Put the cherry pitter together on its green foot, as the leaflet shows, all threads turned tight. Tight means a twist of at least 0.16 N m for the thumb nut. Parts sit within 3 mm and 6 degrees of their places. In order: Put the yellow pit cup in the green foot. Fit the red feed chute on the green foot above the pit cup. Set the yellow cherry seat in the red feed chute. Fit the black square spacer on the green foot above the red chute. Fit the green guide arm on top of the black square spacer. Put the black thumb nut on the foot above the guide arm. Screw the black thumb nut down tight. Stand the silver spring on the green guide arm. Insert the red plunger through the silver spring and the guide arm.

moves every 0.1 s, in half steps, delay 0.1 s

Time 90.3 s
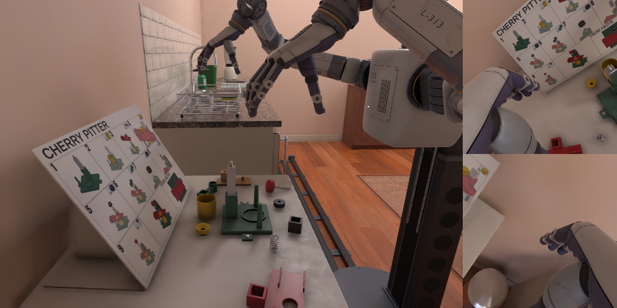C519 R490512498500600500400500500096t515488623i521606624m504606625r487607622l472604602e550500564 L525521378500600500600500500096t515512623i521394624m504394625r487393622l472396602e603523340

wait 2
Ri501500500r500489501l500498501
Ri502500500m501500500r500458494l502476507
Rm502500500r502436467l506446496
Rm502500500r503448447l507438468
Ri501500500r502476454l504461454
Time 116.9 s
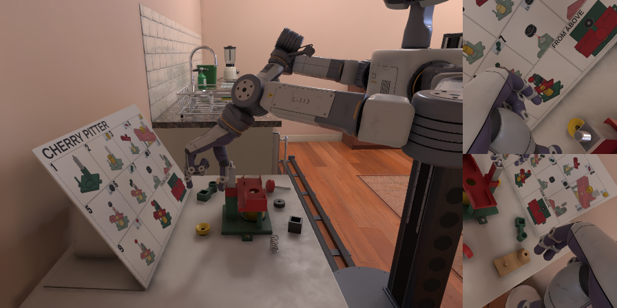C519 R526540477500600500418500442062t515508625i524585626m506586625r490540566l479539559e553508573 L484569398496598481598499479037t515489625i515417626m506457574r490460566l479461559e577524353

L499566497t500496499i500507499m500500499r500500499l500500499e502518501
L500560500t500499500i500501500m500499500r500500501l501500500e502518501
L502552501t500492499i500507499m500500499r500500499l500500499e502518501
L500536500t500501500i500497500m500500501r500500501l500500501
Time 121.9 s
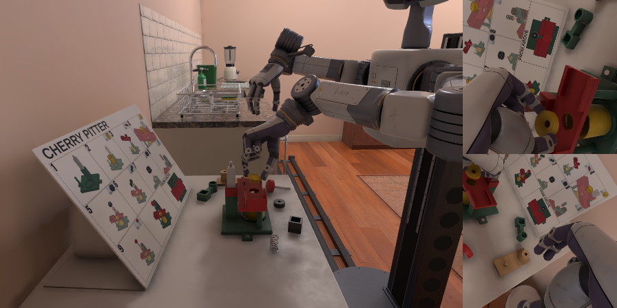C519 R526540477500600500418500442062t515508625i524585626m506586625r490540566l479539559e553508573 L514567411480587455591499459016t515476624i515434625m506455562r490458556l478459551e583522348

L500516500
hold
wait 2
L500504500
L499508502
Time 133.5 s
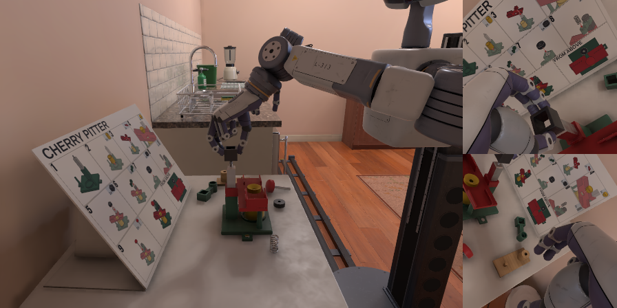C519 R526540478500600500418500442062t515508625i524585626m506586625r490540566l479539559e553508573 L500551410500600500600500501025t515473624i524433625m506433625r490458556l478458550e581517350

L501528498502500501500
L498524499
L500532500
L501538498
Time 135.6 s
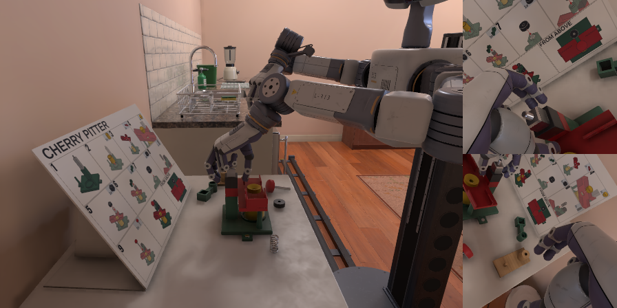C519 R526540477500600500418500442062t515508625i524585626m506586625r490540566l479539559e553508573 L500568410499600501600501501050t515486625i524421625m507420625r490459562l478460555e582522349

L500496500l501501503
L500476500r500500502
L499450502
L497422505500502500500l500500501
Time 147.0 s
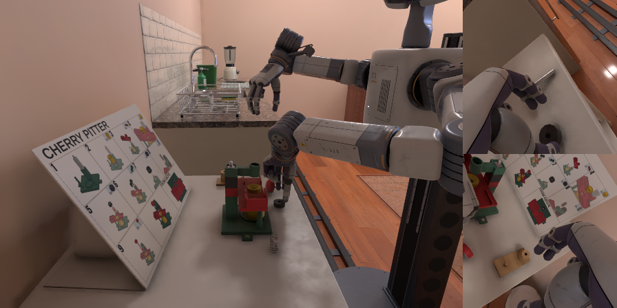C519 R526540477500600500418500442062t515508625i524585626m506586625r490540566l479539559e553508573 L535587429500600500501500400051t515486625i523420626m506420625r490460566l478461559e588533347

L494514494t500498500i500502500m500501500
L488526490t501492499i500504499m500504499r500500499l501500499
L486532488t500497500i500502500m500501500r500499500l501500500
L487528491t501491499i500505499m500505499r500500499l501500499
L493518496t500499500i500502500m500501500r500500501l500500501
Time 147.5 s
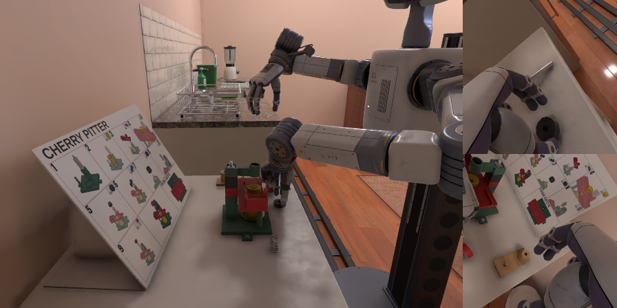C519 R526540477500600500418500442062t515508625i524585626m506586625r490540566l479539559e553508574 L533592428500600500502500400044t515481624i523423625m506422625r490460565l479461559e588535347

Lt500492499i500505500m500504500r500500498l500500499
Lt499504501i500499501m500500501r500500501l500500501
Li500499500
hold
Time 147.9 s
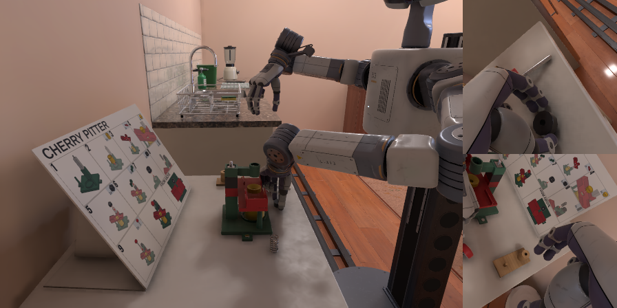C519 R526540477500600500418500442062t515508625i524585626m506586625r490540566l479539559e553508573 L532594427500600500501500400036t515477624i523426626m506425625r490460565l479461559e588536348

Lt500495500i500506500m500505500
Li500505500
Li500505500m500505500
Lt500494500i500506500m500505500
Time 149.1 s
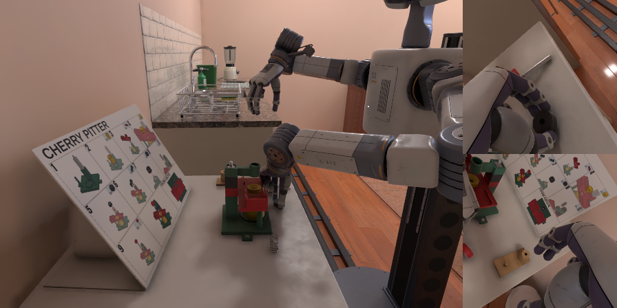C519 R526540477500600500418500442062t515508625i524585626m506586625r490540566l479539559e553508574 L532594427500600500501500400023t515472625i524434626m506433626r490460564l479460557e588536348

L515438510t501482495r500500497l501499498e502472494
L521414516r500500497l501499498
L519400515r500500497l500500498
L511394509498498499500
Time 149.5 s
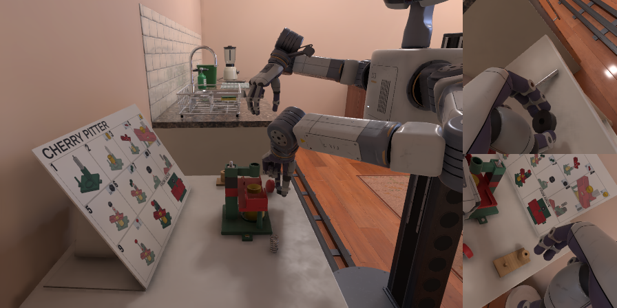C519 R526540477500600500418500442062t515508625i524585626m506586625r490540566l479539559e553508573 L535582429500600500501500400022t515472624i524435625m506433625r490460561l479460555e588531346

L488402497498494499500r500499497l500500498
L455414480500488500500
L429434463501486498500
L413448450501484498500r499499499l500499498e474482514
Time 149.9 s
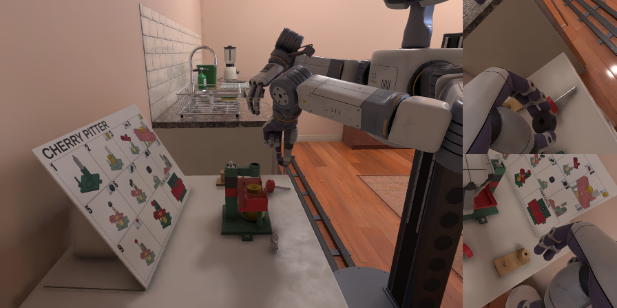C519 R526540478500600500418500442062t515508625i524585626m506586625r490540566l479539559e553508573 L533563429500600499506499400022t515472624i524435625m506433625r491459558l479459553e586526347

L410460448500484500500e473484516
L408462447500482500500e468486520
L410468451499484502500r500499499e467486521
L414474453499484502500
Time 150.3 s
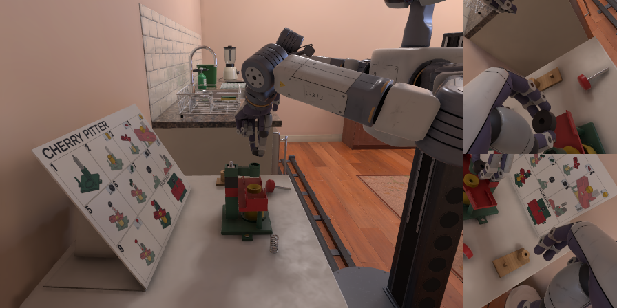C519 R526540477500600500418500442062t515508625i524585626m506586625r490540566l479539559e553508574 L514553418501600500517500402022t515472624i524435625m506433625r490458557l478459551e581523350

L431490462499486502500
L459514475
L482524488
L495516497500498500500
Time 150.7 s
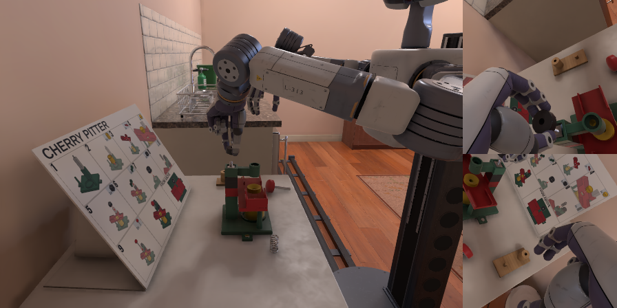C519 R526540477500600500418500442062t515508625i524585626m506586625r490540566l479539559e553508573 L500551410500600500526500403022t515472624i524435625m506433625r490458556l478458551e575521354

hold
L502500501499500502500
hold
hold
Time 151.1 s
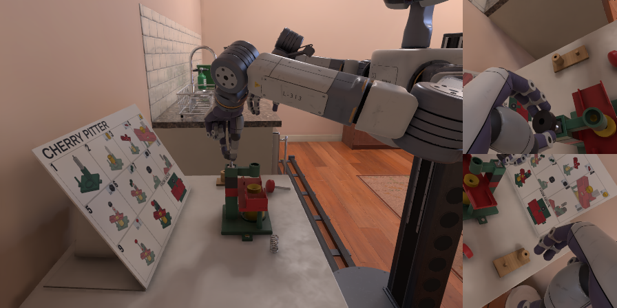C519 R526540477500600500418500442062t515508625i524585626m506586625r490540566l479539559e553508573 L500553410500600500527500404022t515472624i524435625m506433625r490458556l478458551e575522354

L499502497
L501504496
L502506497
L501506498
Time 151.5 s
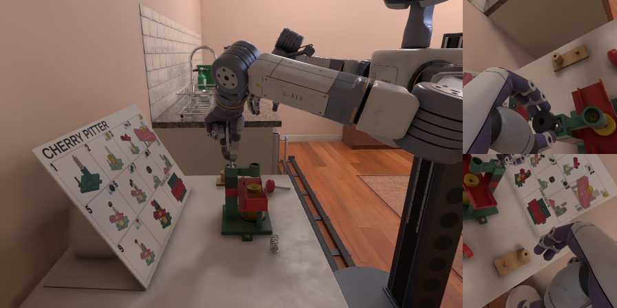C519 R526540477500600500418500442062t515508625i524585626m506586625r490540566l479539559e553508573 L500553410499600500527500404022t515472624i524435625m506433625r490458556l478458551e575522354

L500508500500508500500
L499508502500516500500
L499510502500526500500
L500510500500534500500
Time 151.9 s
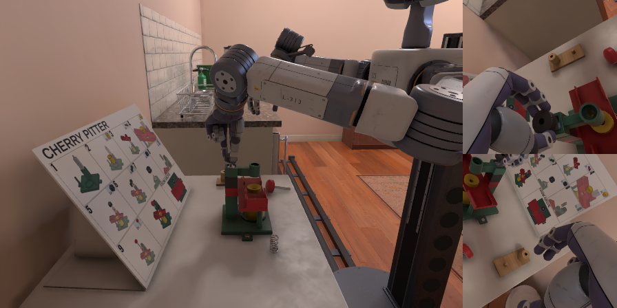C519 R526540477500600500418500442062t515508625i524585626m506586625r490540566l479539559e553508573 L500554409499600500521500402022t515472624i524435625m506433625r490458556l478458551e575523354

L500508500500540500500
L500504500500540500500
L500502500500540500500e471492526
L500502500500536500500
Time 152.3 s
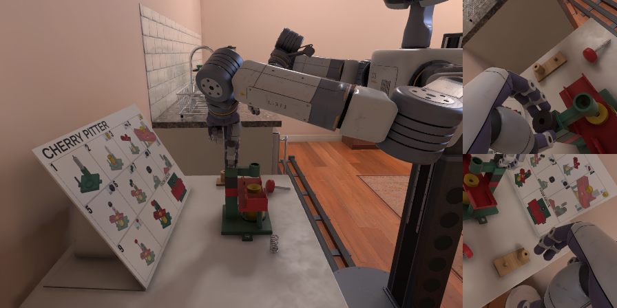C519 R526540477500600500418500442062t515508625i524585626m506586625r490540566l479539559e553508573 L500556409499600500496500400022t516472625i524435625m506434625r490458556l478458551e570524359

L500502500500524500500
Lt499482494i498510497m501509497r500499500
hold
hold
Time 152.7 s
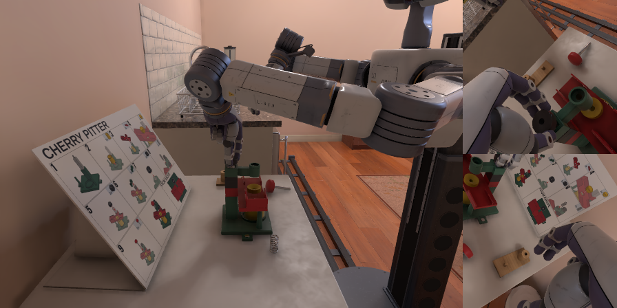C519 R526540478500600500418500442062t515508625i524585626m506586625r490540566l479539559e553508573 L500556409499600501478500402022t516472625i524435625m506434625r490458556l478458551e566523362

Lt500491498i499505499m500505499
Lt501500500i501500500m499500500r500501500
Lt501502500i500498500m499498500
L498502499t501504500i500495500m499496500
Lt500507500i499492500m500492500r500501502l500501501
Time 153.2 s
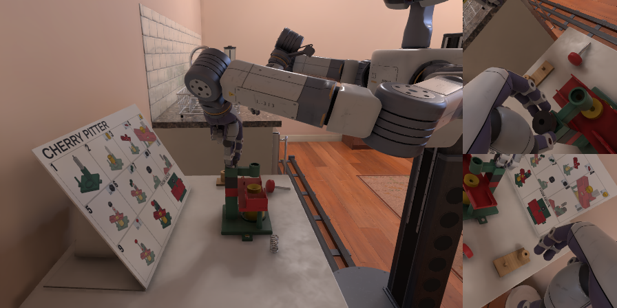C519 R526540478500600500418500442062t515508625i524585626m506586625r490540566l479539559e553508573 L500556410499600500478500402025t515474625i525434625m506432625r490458556l478458551e566523362

Li499492500r500501504l500502505
Lt500504500i500496500m501497500
Lt500501500r500501507
L509498489i500501500r500501505
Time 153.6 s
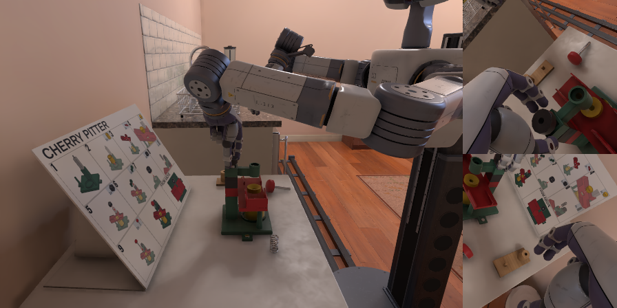C519 R526540477500600500418500442062t515508625i524585626m506586625r490540566l479539559e553508573 L500556409499600500478500402039t515480625i524426625m506425625r490459560l478460554e566523362

L526496471m500501500r500501505l501500502
L531496482
L522498521
L493500548m500504499l500500502
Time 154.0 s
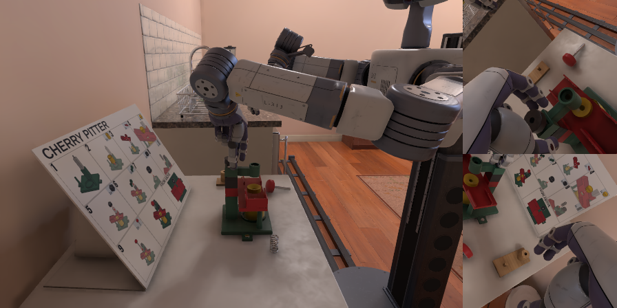C519 R526540478500600500418500442062t515508625i524585626m506586625r490540566l479539559e553508574 L504556406499600500478500402040t515480625i524427625m506424626r490460565l479461557e570524359

L454502544m500501500
R498502503500502500500 L437500509l500500502
L446502469t495496499
L491502451t497495499e507494493
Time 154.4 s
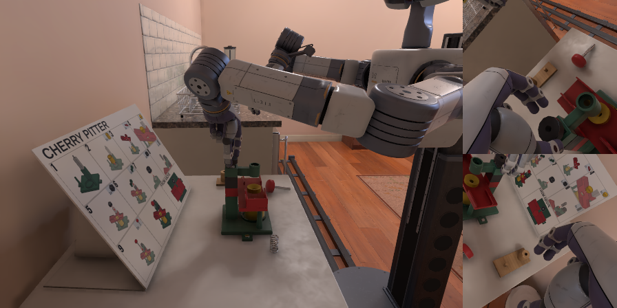C519 R526540477500600500418500443062t515508625i524585626m506586625r490540566l479539559e553508573 L498556413499600500478500402042t517484625i524427625m506427625r490460566l479461559e563524365

R501498498 L551500455t499498500e549498446
L573498488
L552500527i501507499
L502500549i500502500m500506499
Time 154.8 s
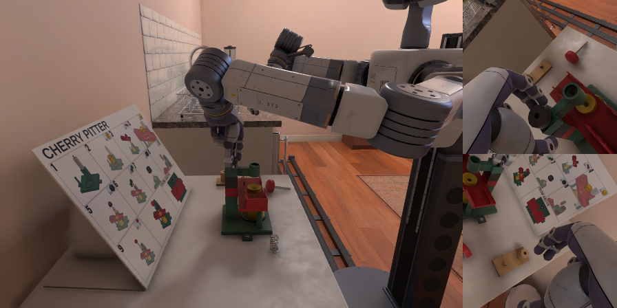C519 R526540478500600500418500443062t515508625i524585626m506586625r490540566l479539559e553508573 L502556406499600500478500402040t515479624i524425626m506422626r490460566l479461559e569523359

L453502543m500501499
L436502511
L448502470m500499500
L492502450
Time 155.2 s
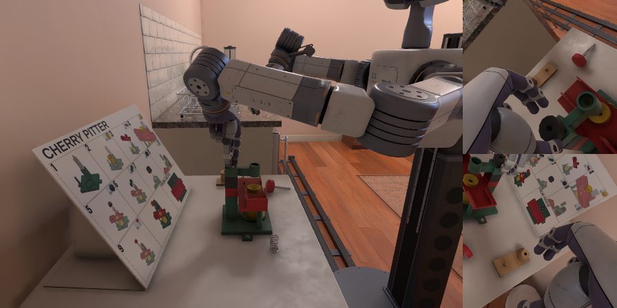C519 R526540477500600500418500443062t515508625i524585626m506586625r490540566l479539559e553508573 L497556413500600500478500402041t517483625i524427626m506427625r490460566l479461559e564523365

L551498455e548502448
L573500488e554504442
L552500527e529500471
L503502547m501506499
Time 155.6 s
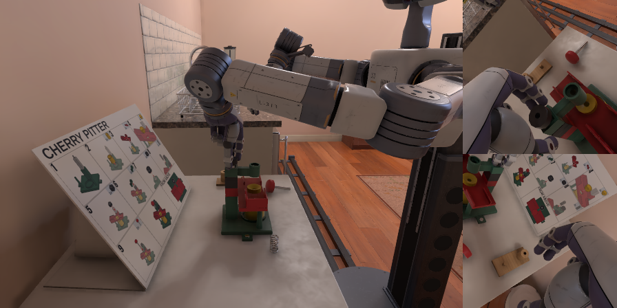C519 R526540478500600500418500443062t515508625i524585626m506586625r490540566l479539559e553508573 L502556406499600500478500402041t515480625i523426626m506422626r490460566l479461559e569523360

L454500544m500502500
L436502511
L448502470
L492502450
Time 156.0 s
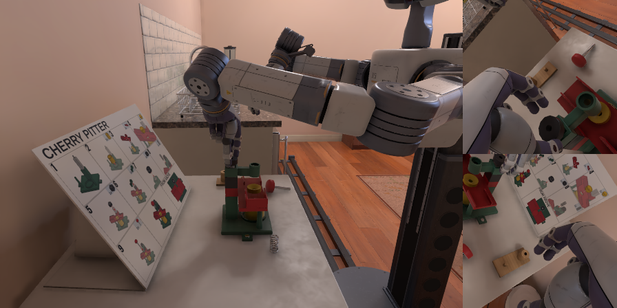C519 R526540477500600500418500443062t515508625i524585626m506586625r490540566l479539559e553508573 L497556413500600500478500402041t517483625i523427626m506427626r490460566l479461559e564523365

L551498455
L573500488
L552500527e529500471
L503502547
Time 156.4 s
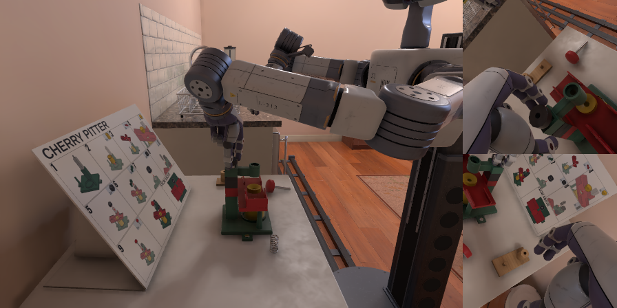C519 R526540478500600500418500443062t515508625i524585626m506586625r490540566l479539559e553508574 L502556406499600500478500402041t515480625i523426626m506422627r490460566l479461559e569524360

L454500544
L439502510
L448502470
L492502450
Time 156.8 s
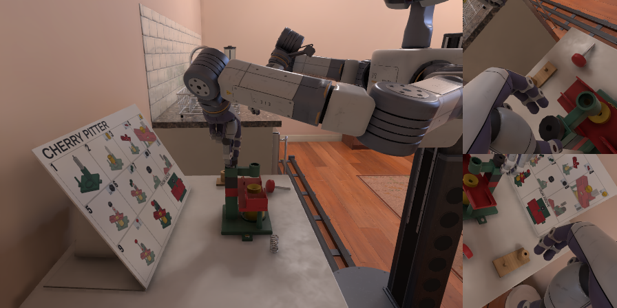C519 R526540477500600500418500443062t515508625i524585626m506586625r490540566l479539559e553508573 L498556413500600500478500402041t517483625i523427626m506427626r490460566l479461559e564523365

L551500455
L573500488
L552500527e529500471
L503500547
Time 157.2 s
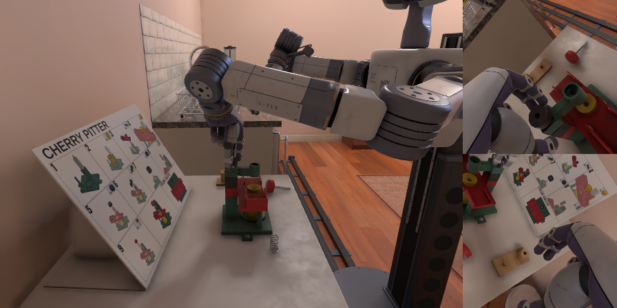C519 R526540478500600500418500443062t515508625i524585626m506586625r490540566l479539559e553508574 L502556406499600500478500402041t515480625i523426626m506422627r490460566l479461559e569524360

L454500544
L436502511
L448502470
L494502451
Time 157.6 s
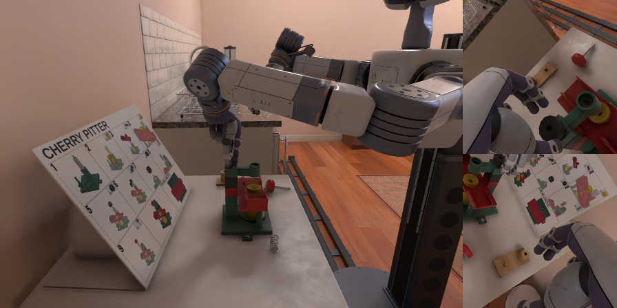C519 R526540477500600500418500443062t515508625i524585626m506586625r490540566l479539559e553508573 L497556413500600500478500402041t517483625i523427626m506427626r490460566l479461559e564523365

L553500456
L573500488
L550500526e527502473
L502502549e491496511
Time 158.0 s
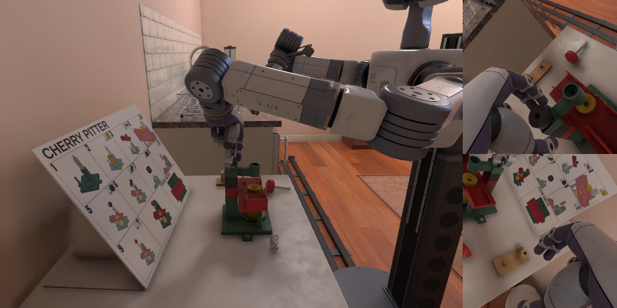C519 R526540478500600500418500443062t515508625i524585626m506586625r490540566l479539559e554508573 L502556406499600500478500402041t515480625i523426626m506422627r490460566l479461559e569524360

L454502544
L437502512
L448502470
L492502450
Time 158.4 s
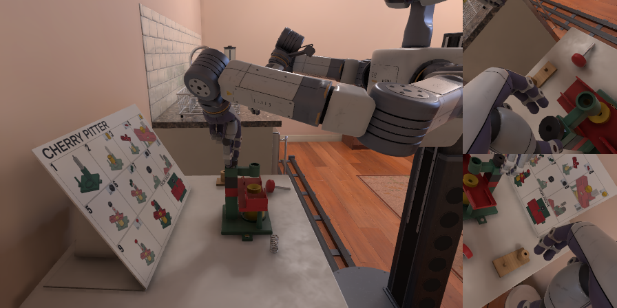C519 R526540477500600500418500443062t515508625i524585626m506586625r490540566l479539559e553508573 L498556413499600500478500402041t517483625i523427626m506427626r490460566l479461559e564523365

L551500455
L573498488
L552500527e529500471
L503502547
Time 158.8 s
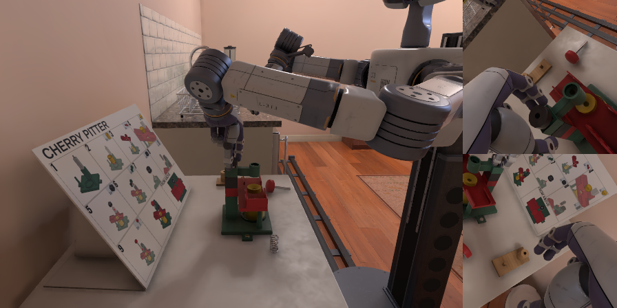C519 R526540478500600500418500443062t515508625i524585626m506586625r490540566l479539559e553508574 L502556406499600500478500402040t515480625i523426626m506422627r490460566l479461559e569524360

L454502544
L449502517
L483502486
L513500473t497494499
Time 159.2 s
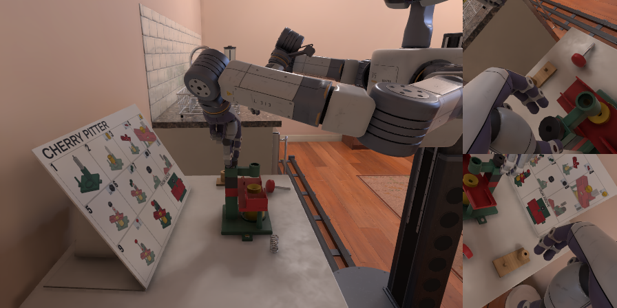C519 R526540477500600500418500443062t515508625i524585626m506586625r490540566l479539559e553508573 L498556413500600500478500402042t517484625i523427626m506427626r490460566l479461559e564523364

L516498479
Lt500499500
Lt501501500
hold
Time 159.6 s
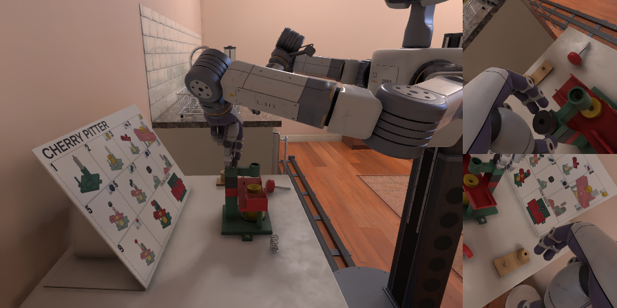C519 R526540477500600500418500443062t515508625i524585626m506586625r490540566l479539559e553508573 L500556409499600501478500402036t514479624i523427626m506427626r490460566l479461559e566524362

hold
hold
L501500498
L501500498
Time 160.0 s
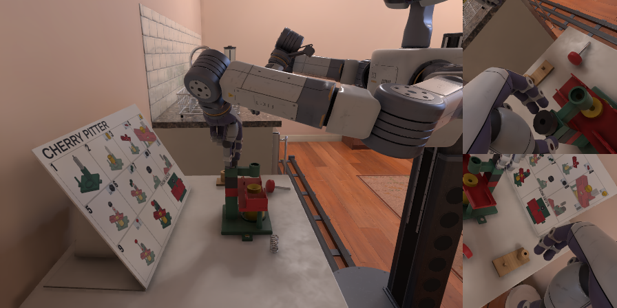C519 R526540477500600500418500443062t515508625i524585626m506586625r490540566l479539559e553508573 L500556409499600500478500402037t515480624i523427626m506427626r490460566l479461559e566524362

hold
hold
hold
L518500480
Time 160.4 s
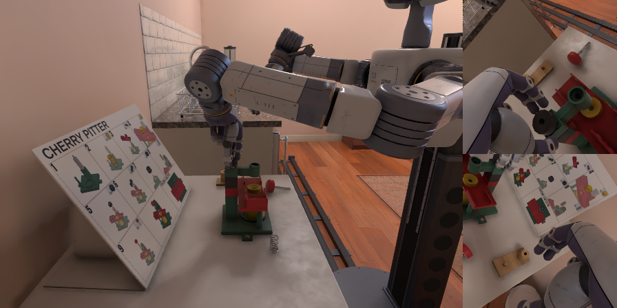C519 R526540478500600500418500443062t515508625i524585626m506586625r490540566l479539559e553508573 L500556409499600500478500402037t515480624i523427626m506427626r490460566l479461559e566524362

L532500469
L530500498
L510500540m500503499
L472500551
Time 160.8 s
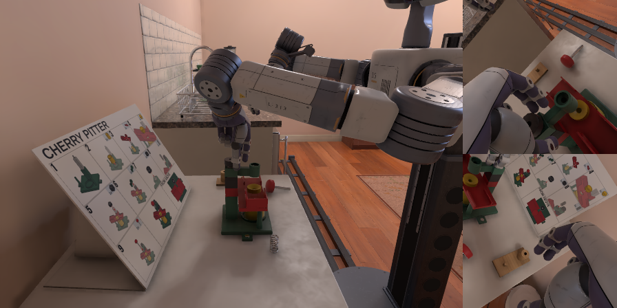C519 R526540477500600500418500443062t515508625i524585626m506586625r490540566l479539559e553508573 L505556408499600500478500402038t515480624i523427626m506426626r490460566l479461559e570524358

L440502530e451486549
L439502487t498499500e461488541
L464500457t495494500e484492518
L521500449t498497500e527500470
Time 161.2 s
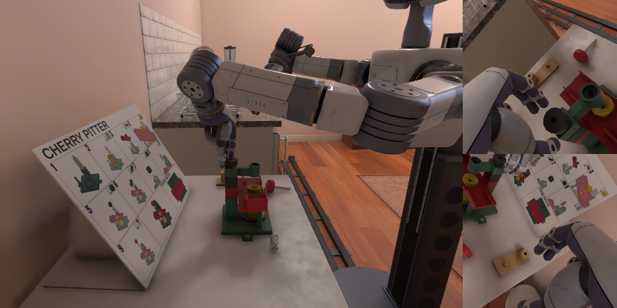C519 R526540478500600500418500443062t515508625i524585626m506586625r490540566l479539559e553508573 L495557410500600500478500402039t516481625i523427626m506427625r490460566l479461559e563523366

L569498468
L566500505
L531500540
L477502550t500501500m501504499
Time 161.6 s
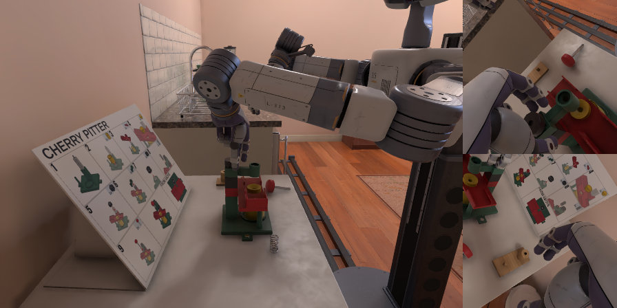C519 R526540477500600500418500443062t515508625i524585626m506586625r490540566l479539559e553508573 L505556408499600500478500402038t515479625i523427626m506425626r490460566l479461559e570524359

L440502530m500501500
L438502488
L465500458t496495499
R501500498 L523500450e528494468
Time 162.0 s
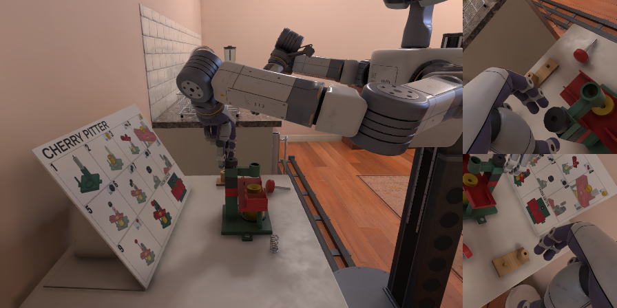C519 R526540478500600500418500443062t515508625i524585626m506586625r490540566l479539559e553508573 L495557410500600500478500402039t515481625i523427626m506427625r490460566l479461559e563524366

L570498467t500499500
L568500506
L531502540i500505499
L475502548i500501500
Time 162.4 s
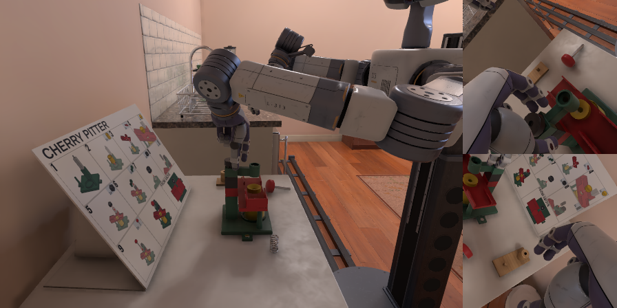C519 R526540477500600500418500443062t515508625i524585626m506586625r490540566l479539559e553508573 L505556408499600500478500402038t515480624i523427626m506426626r490460566l479461559e570524358

L440502530
L440500489i500499500
L466502456t496495499
L524500449e528496468
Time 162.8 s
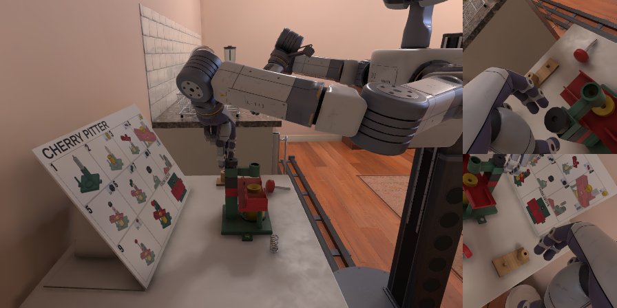C519 R526540478500600500418500443062t515508625i524585626m506586625r490540566l479539559e553508573 L495557410500600500478500402038t515481625i523427625m506427625r490460566l479461559e563524366

L569500468t500499500
L567500508i501506499
L531502540t500501500i500505499
L478500548i500501500
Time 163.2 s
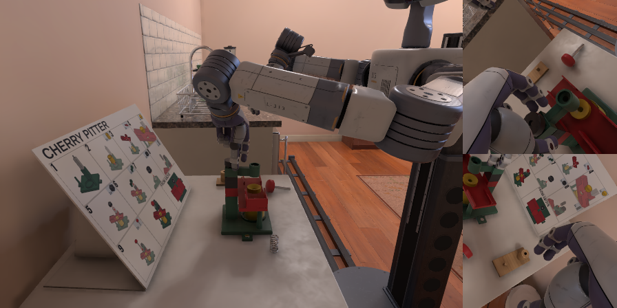C519 R526540477500600500418500443062t515508625i524585626m506586625r490540566l479539559e553508573 L505556408499600500478500402038t515479624i524426625m506426626r490460566l479461559e570524359

L441502528
L440502489
L465502458t496495500
L522500448e528494468
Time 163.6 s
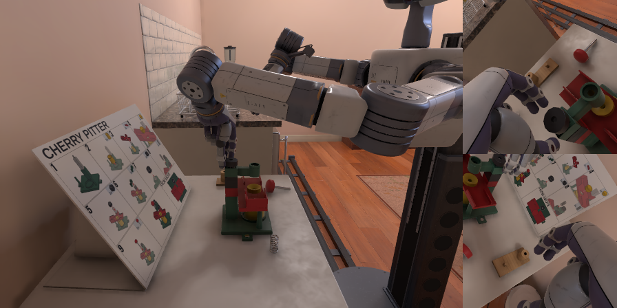C519 R526540478500600500418500443062t515508625i524585626m506586625r490540566l479539559e553508573 L495557410500600500478500402039t515481624i524427625m506427625r490460566l479461559e563524366

L569498468t500499500
L565500507
L529502540i500505500
L477502547i500501500m501504499
